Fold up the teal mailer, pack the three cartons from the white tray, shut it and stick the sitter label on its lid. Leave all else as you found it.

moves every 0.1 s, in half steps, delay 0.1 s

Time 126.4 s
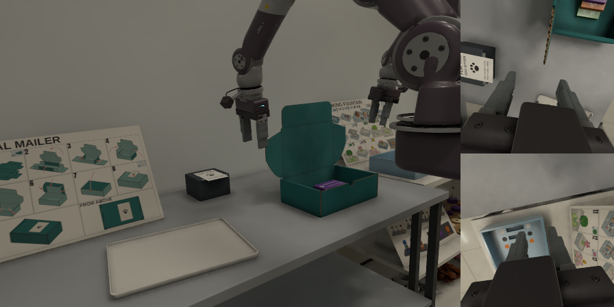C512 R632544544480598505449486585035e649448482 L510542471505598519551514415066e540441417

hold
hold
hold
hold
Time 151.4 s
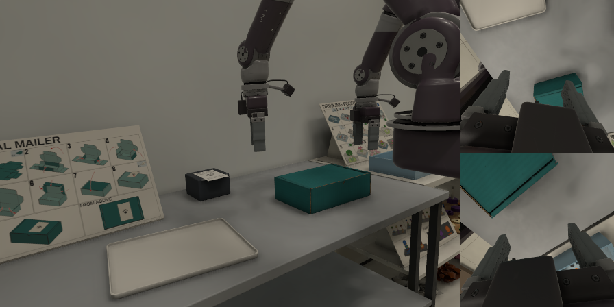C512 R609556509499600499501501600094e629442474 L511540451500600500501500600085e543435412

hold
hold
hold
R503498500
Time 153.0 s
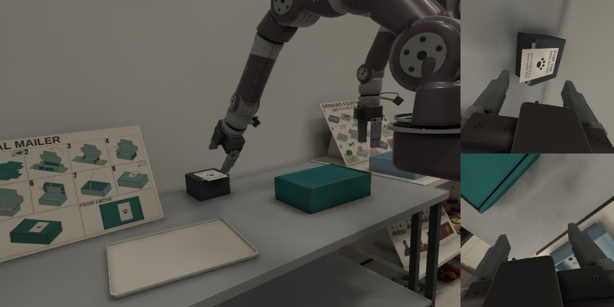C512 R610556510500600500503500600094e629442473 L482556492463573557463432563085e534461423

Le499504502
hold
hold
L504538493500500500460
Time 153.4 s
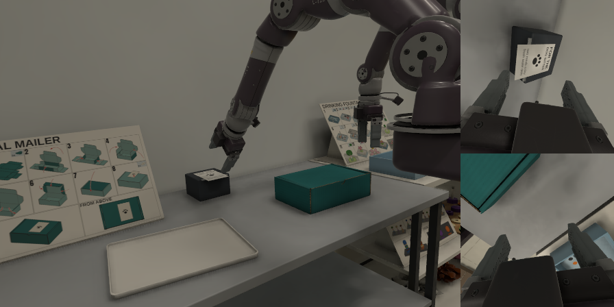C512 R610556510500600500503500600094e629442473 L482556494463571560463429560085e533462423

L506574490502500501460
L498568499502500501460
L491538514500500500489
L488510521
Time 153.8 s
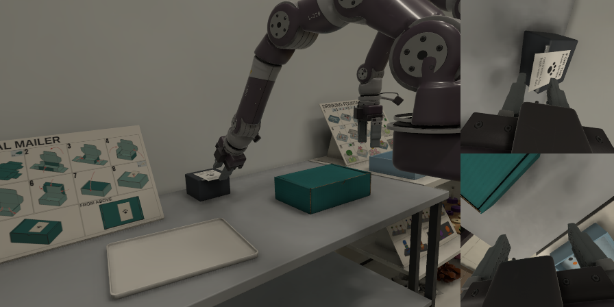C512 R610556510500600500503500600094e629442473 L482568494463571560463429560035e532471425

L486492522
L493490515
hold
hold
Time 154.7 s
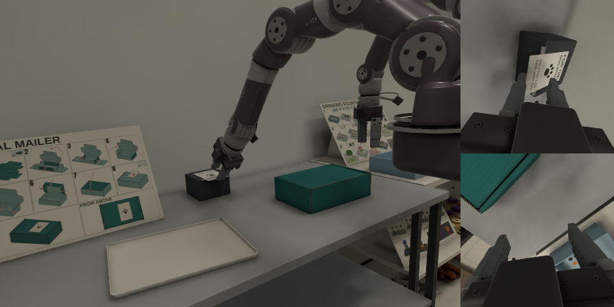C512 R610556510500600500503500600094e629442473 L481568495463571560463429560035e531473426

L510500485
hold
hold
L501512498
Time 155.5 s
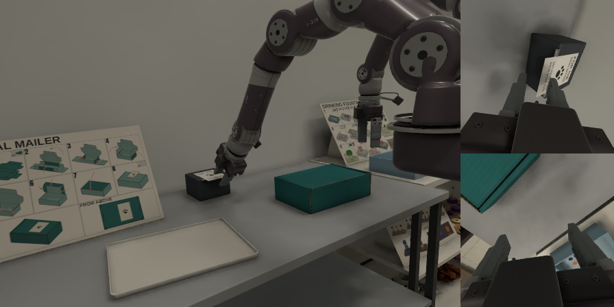C512 R610556510500600500503500600094e629442473 L482572493463571560463429560035e531475426

L491490516
L494484510
L498482506
L500488500
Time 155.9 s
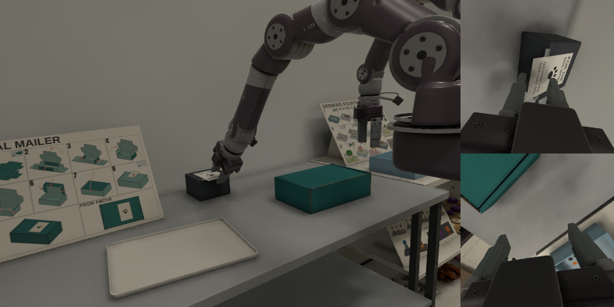C512 R610556510500600500503500600094e629442473 L480570497463571560463429560035e530476428

L500494500
hold
hold
L499494502502500501465
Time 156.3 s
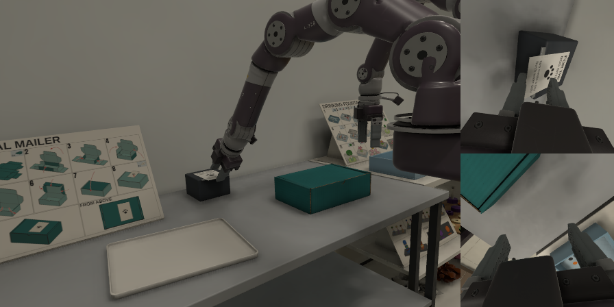C512 R610556510500600500503500600094e629442473 L480569498463571560463429560035e530475428

L496492505
L495488509
L498494506
L502498501498500499500
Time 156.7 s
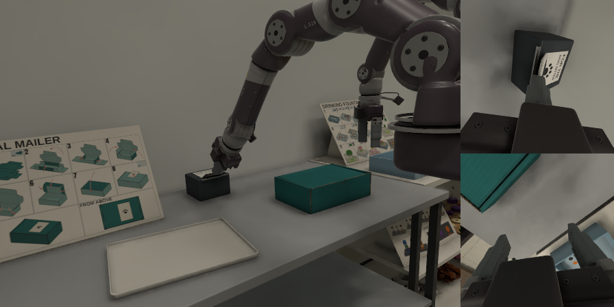C512 R610556510500600500503500600094e629442473 L479567498463570561464429560000e530475428

L501498498
L501484498
L502464501
L499450504
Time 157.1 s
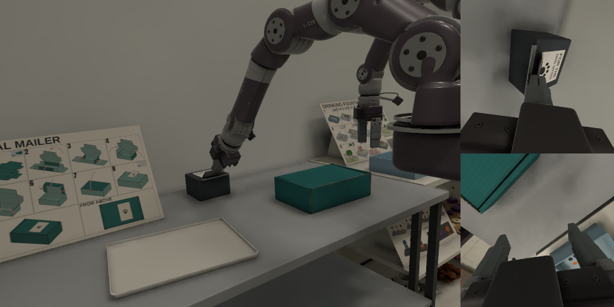C512 R610556510500600499503501600094e629442473 L479565499463571560463429560000e530473428

L496448507
L493444515
L489438519
L491426516
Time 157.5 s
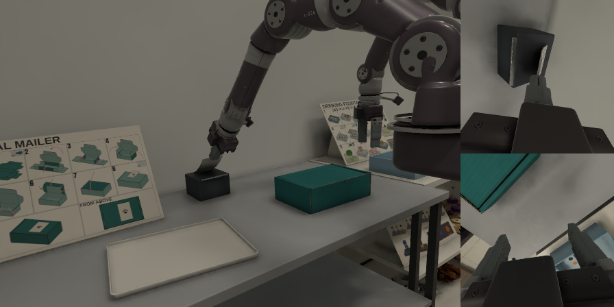C512 R610556510500600500503500600094e629442473 L477554502463570560463429560000e530465428

L495422509
L500448500
hold
L501498498
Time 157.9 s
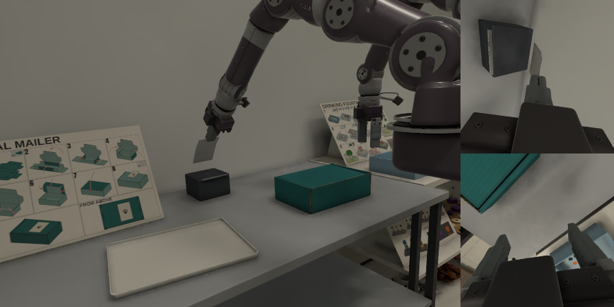C512 R610556510500600500503500600094e629442473 L476540504463570560463429560000e531455427

hold
hold
hold
hold
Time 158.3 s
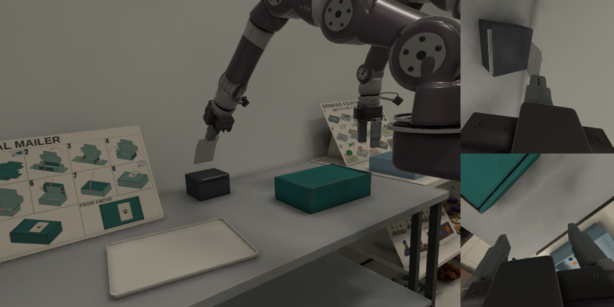C512 R610556510500600500503500600094e629442473 L475540504463571560463429560000e531455427

hold
hold
L526496504
L549496510500502500500
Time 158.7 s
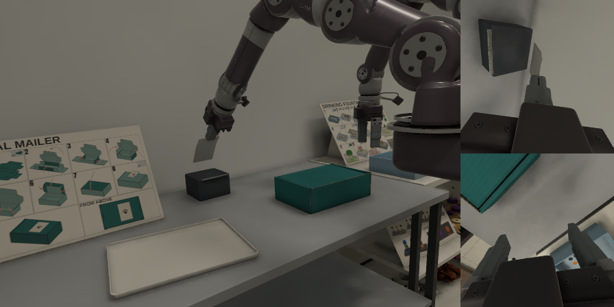C512 R610556510500600500503500600094e629442473 L475540504463570560463429560000e531455427

L559498511e528490510
L559498508e529488509
L567498507e533484510
L583498507
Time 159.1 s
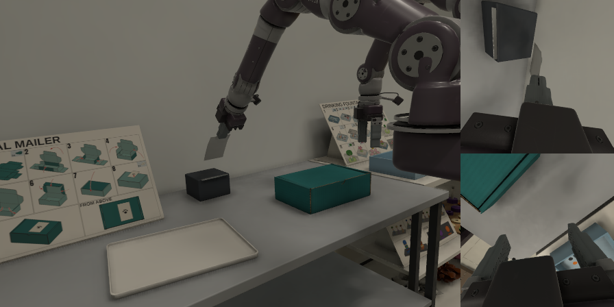C512 R610556510500600500503500600094e629442473 L488539507464570561464429560000e539451429

L593498508500502500500
L607498504
L619496499
L626496491500502500500
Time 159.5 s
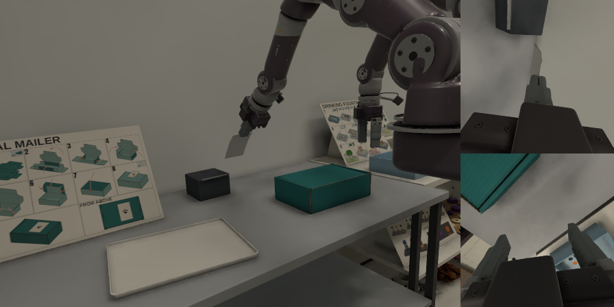C512 R610556510500600500503500600094e629442473 L510539508464570561464429561000e552445431

L625498482
L623502473498502499500
L621506466498502499500
Re500502500 L618510456500504500500e566482503
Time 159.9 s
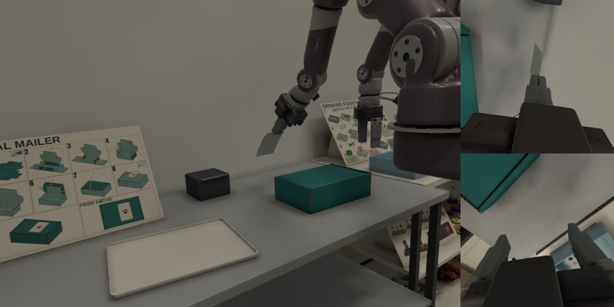C512 R610556510500600499503501600094e629442473 L534539504465570562465429561000e563441430

L615512448
L611510440
L604510433500502497500
L568508450
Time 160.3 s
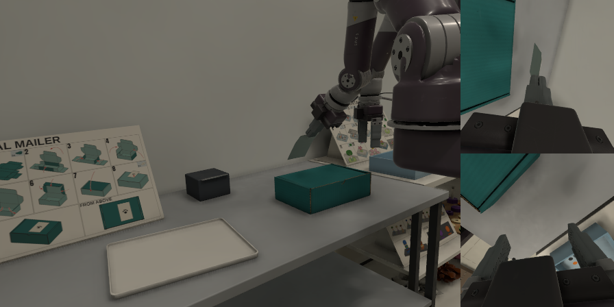C512 R610556510500600499503501600094e629443473 L562542491465570562467429562000e582437427

L525504479
hold
hold
hold
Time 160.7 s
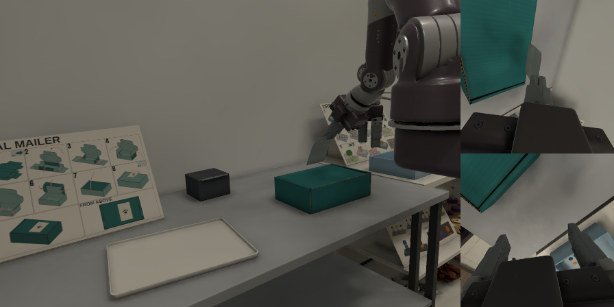C512 R610556510500600499503501600094e629443473 L567543487466571562466429562000e584437427

hold
L503496497
hold
L500498497
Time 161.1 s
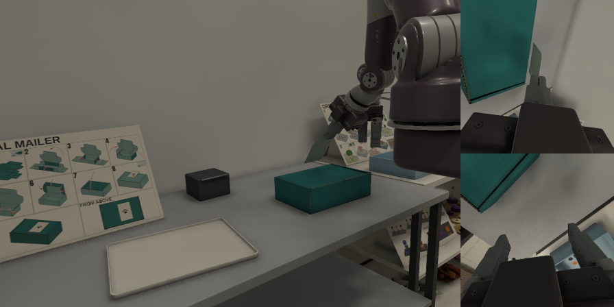C512 R610556510500600500503500600094e629442473 L568542487467571562466429562000e584436427

hold
hold
R482502500497518503460 L501520498502502501500
R465506504494536508460 L500542500
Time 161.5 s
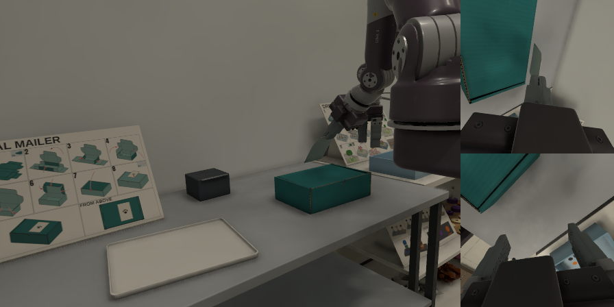C512 R610556510500600499504501600093e628443474 L568543487467571562466429562000e584438428

R458508506491540511460 L500546497500502500500
R458510506491540511460 L502540491
R456508502492540509461 L507532485
R453506497494538510500 L510530479500502500500
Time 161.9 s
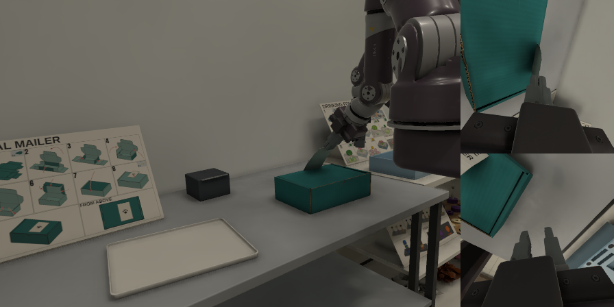C512 R602558512493600495530507595014e626447476 L568552487467571563467429563000e585444433

R453506487494528508500 L511528478
R451506480496518505500 L511528478
R450508476497514503500 L508528481
R453508476497514503500 L507530482
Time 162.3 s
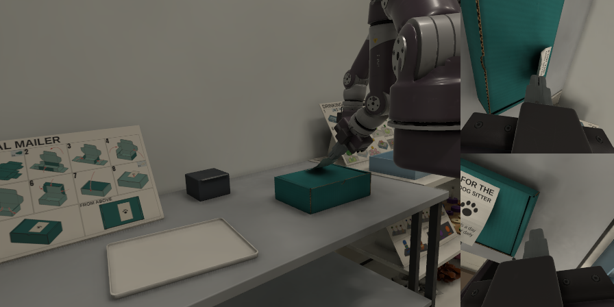C512 R592560510487599493550513586000e622450476 L570558483467571563468429563000e588449436

R453506476497514503500 L507530485
R451506474496514502500 L506526487
R446506470497512500500 L503516490
R442506467499510502500
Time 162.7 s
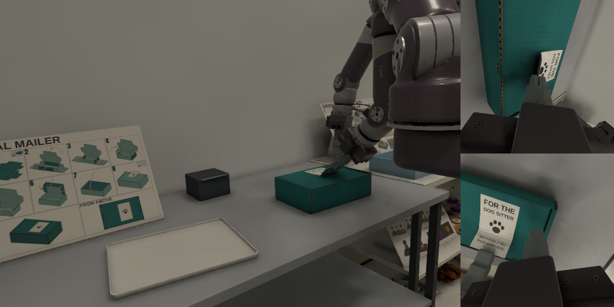C512 R579563505485599492560516578000e614453473 L572566480467571563468429563000e590456439

R442506464499508502500
R442508467500508500500 L500498497
R452516473500506500500
R467526480499504502500
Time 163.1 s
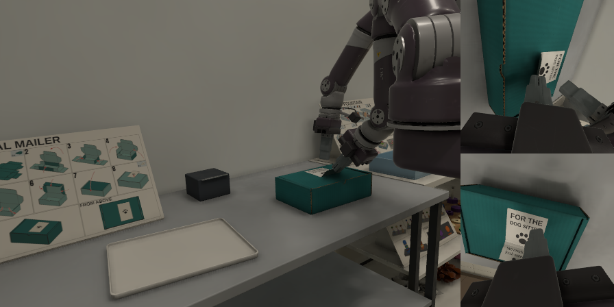C512 R567565498485599492565516574000e607457469 L572566479468571563468429563000e590456439

R483528489
R495526496
R500524497
R501520498
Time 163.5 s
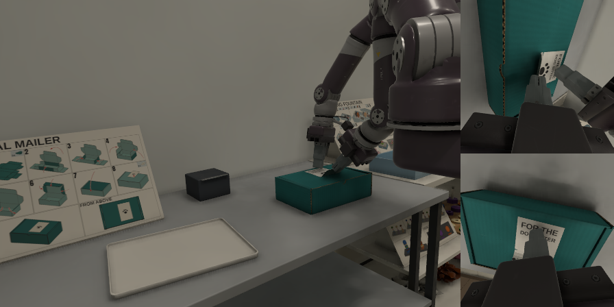C512 R563571497485598492566516573000e604461470 L572566479468571563468429563000e590456439

R501512498
hold
hold
L500496497501500498520
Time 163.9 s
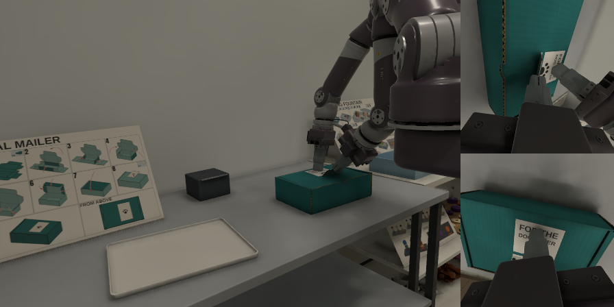C512 R563572497484598492566517573000e604462470 L572566479467571563468429563000e590456439

L501496496
L504494493
R501510498 L507490485500500500500
L511488481
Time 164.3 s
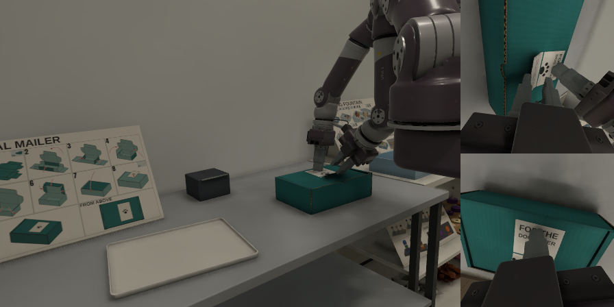C512 R563572497485598492566517573000e604462470 L572565478468571563468429563020e591456439

L514488475
L517482467
L513476463500498500500
L486462470500494500500
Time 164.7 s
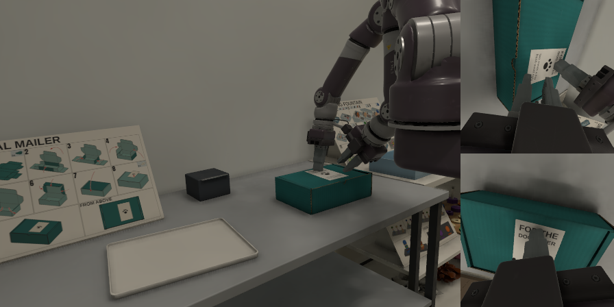C512 R563572497484598492566517573000e604462470 L575561471467570563467429562020e595452434

L453452481500490500500
L420462490500486500500
R503506497 L397476492500482500500
R503484497 L390482488499480502500
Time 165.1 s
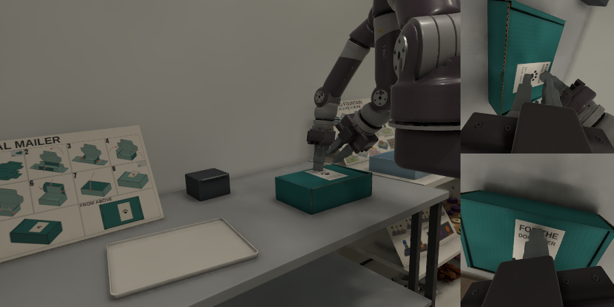C512 R563572497484598492566517573000e604462470 L560554468462571560461429559020e582444431

R504464493 L391482481499480502500
R517468467 L394482471502480501500
R532490443 L397480460502480501500
R526512454 L400480454500480500500
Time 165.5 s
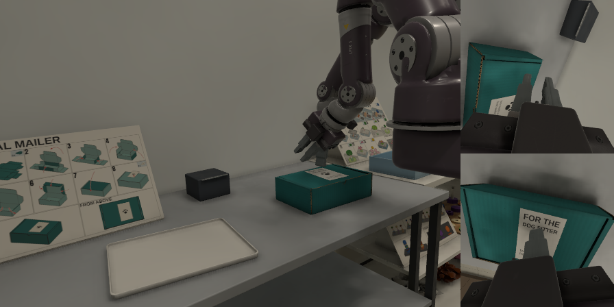C512 R567568490484598492566516574000e606455466 L536550463454571553453429553020e565440427

R512524479 L402482451499480502500
R502528494 L402484449500480503500
R501520498 L412486446500482503500
R503488497 L447490463500488500500
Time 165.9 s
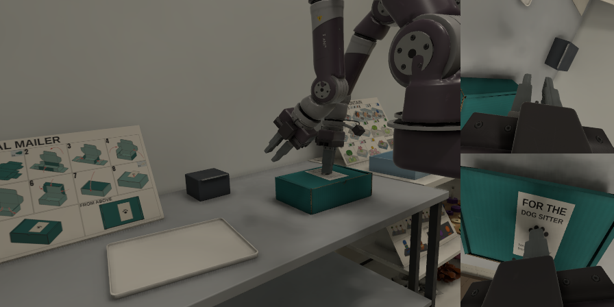C512 R568572488485598492566516574000e605457467 L515547453447571547446429546020e550437419

R505462494 L482494484
R519468471
R530492449
R523512457
